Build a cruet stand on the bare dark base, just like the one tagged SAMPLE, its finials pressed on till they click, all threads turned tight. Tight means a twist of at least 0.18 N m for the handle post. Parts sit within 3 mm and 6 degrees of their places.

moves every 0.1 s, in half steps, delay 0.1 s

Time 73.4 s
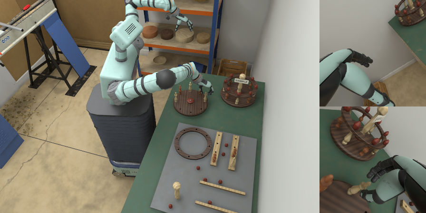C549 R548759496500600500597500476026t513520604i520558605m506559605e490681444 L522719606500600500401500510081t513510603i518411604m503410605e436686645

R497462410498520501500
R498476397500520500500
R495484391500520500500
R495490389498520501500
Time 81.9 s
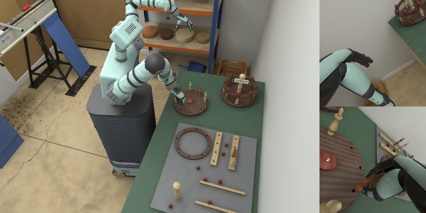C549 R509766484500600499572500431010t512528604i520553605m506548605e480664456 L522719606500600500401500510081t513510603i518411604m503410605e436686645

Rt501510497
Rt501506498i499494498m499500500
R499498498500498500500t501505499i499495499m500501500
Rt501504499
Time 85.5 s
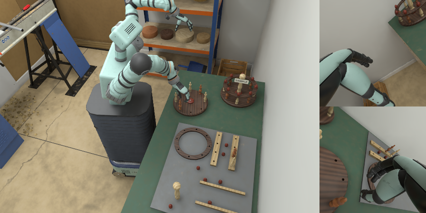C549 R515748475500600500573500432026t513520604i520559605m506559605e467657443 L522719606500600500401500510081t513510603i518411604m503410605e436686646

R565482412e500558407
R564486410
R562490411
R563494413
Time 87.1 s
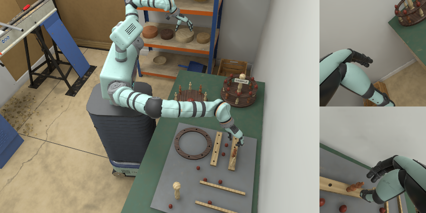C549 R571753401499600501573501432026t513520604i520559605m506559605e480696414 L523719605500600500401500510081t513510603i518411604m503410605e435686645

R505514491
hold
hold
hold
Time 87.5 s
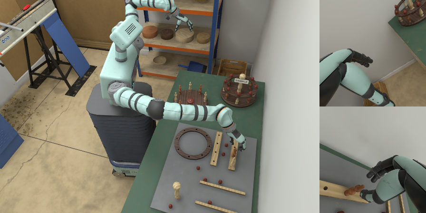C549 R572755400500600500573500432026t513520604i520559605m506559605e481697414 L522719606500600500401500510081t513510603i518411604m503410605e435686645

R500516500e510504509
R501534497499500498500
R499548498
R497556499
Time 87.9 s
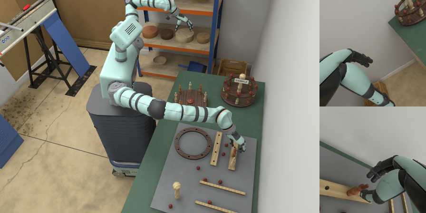C549 R573762400501600499573499432026t513520604i520559605m506559605e482699415 L522719606500600500401500510081t513510603i518411604m503410605e436686645

R497552499
R497542499
R496522502
hold
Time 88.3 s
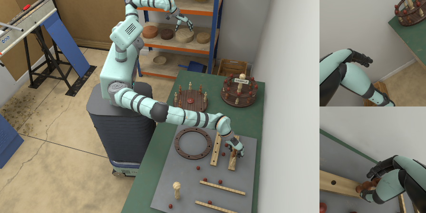C549 R573771400501600499573499432026t513520604i520559605m506559605e484703415 L522719605500600500401500510081t513510603i518411604m503410605e435686645

hold
Rt500502500i500497500m500497500
Rt500504500i500495500m500495500
Ri500495500m500495500
Rt500504500i500495500m500495500
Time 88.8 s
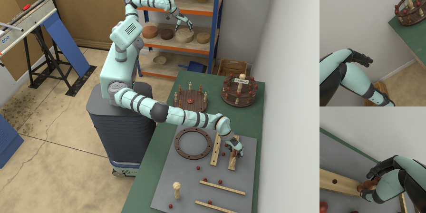C549 R573771400501600500573499432020t513523604i520556605m506556605e484703415 L522719606500600500401500510081t513510603i518411604m503410605e435686645

Ri500496500
Rt500503500
Rt500502499m499498499
Rt500507498i499497499m499496498
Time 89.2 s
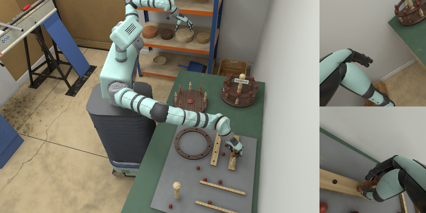C549 R573771400501600500573499432015t513525604i520552606m506553606e484703415 L522719606500600500401500510081t513510603i518411604m503410605e435686645

Rt501512496i499495498m499494497
Ri499495498
Rt500511497i499494498m500493498
R498492501
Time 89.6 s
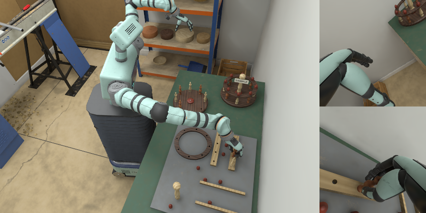C549 R573771400501600500573499432012t514527604i520551605m505552605e484703415 L522719606500600500401500510081t513510603i518411604m503410605e435686645

R498486501
R497480499
R496478500
R496474502
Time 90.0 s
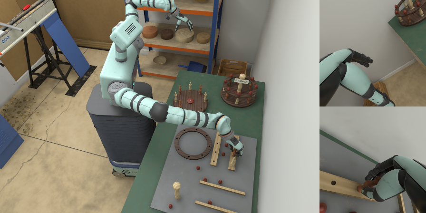C549 R573769400501600500573499432012t513526604i520550605m505551605e483702415 L522719606500600500401500510081t513510603i518411604m503410605e435686645

R498474501
R497482499
hold
hold
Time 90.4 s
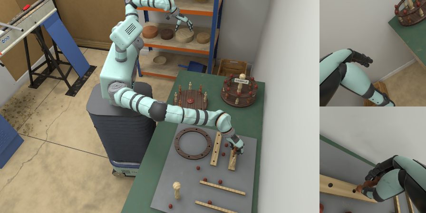C549 R573765400501600499573499432012t513526604i520550605m505551605e482701415 L522719606500600500401500510081t513510603i518411604m503410605e435686645

hold
R495482509500498500500
R490468522500494500500
R477466549500490500500
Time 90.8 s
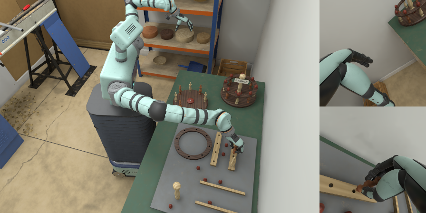C549 R572762402501600499574499433012t513526604i520550605m505551605e481699414 L523719605500600500401500510081t513510603i518411604m503410605e435686645

R469472576500488500500e483462501
R465480591500488500500e483458507
R461488599501486502500
R458494602501484502500
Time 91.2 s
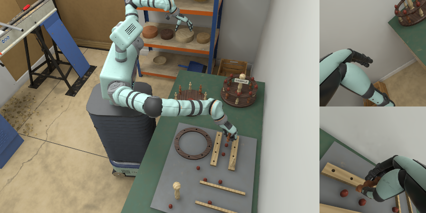C549 R565758421501600499581499441012t513526604i520550605m505551605e477690414 L522719606500600500401500510081t513510603i518411604m503410605e436686645

R459498602501486502500
R459498602501486502500
R459500602501484502500t499511496m500494497
R459500604501484502500
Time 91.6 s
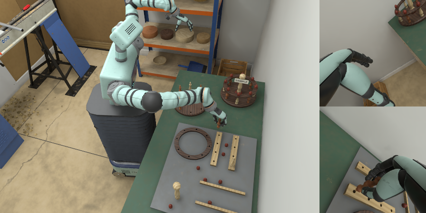C549 R557758440501600499586499449012t513526604i520550605m505551605e476686416 L522719606500600500401500510081t513510603i518411604m503410605e436686645

R459500604501486502500e517478536
R459504602503486501500e520478542
R459506602503486501500
R461512599501486502500
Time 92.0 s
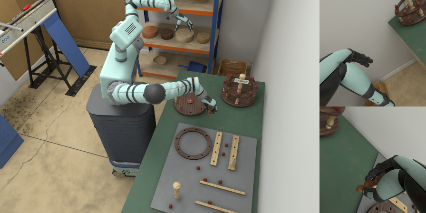C549 R547759466501600499592499460012t513526604i520550605m505551605e480681426 L522719606500600500401500510081t513510603i518411604m503410605e436686645

R463520592501490502500
R470528569501494502500
R482532545
R491522519
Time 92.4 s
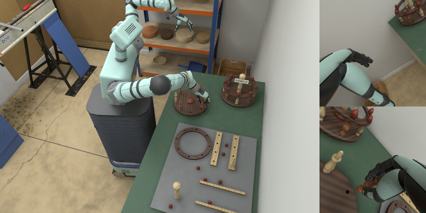C549 R541765481500600499594500465012t513526604i520550605m505551605e487681436 L522719606500600500401500510081t513510603i518411604m503410605e436686645

R495506504502500499500
hold
R497496497
hold
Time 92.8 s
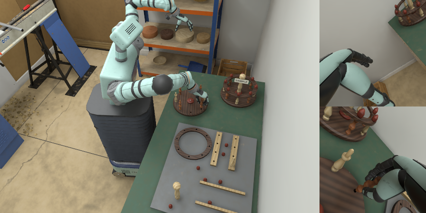C549 R541767482500600500594500465012t513526604i520550605m505551605e487681436 L522719606500600500401500510081t513510603i518411604m503410605e436686645

R499502498
R499506498
R499508498
R497508497
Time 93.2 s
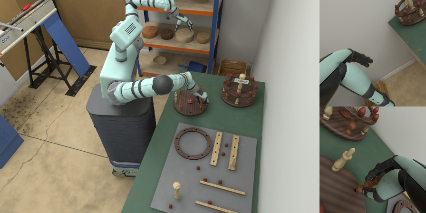C549 R541768482500600500594500465012t513526604i520550605m505551605e488682436 L522719606500600500401500510081t513510603i518411604m503410605e436686645

R497508497
R497508499
R496510500
R496510500
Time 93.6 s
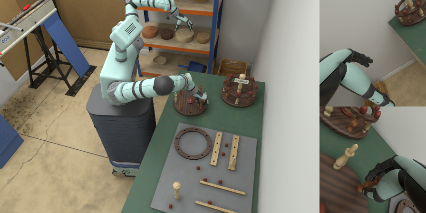C549 R541770482500600500594500465012t513526604i520550605m505551605e489683436 L522719606500600500401500510081t513510603i518411604m503410605e436686645

hold
hold
hold
hold
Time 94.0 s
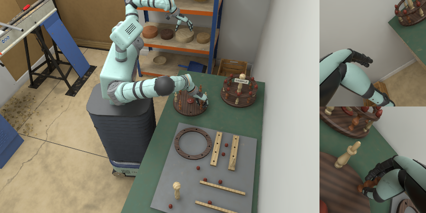C549 R541772482500600500594500465012t513526604i520550605m505551605e489684437 L522719606500600500401500510081t513510603i518411604m503410605e436686645

hold
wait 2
R497498497t500506499i500498500m500497499
Rt500501500i500499500m500499500
Rt500499500i500501500m500501500
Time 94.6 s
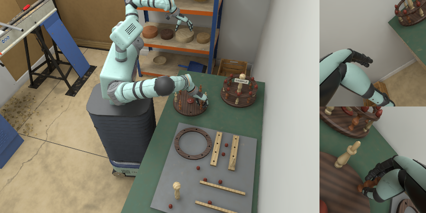C549 R541772482500600500594500465013t512526604i520550605m505552605e489684436 L522719606500600500401500510081t513510603i518411604m503410605e436686645

Rt500499500i500502500m500502500
Rt500498500i500503500m500502500
Rt500497500i500503500m500503500
Rt500496500i500503500m500503500
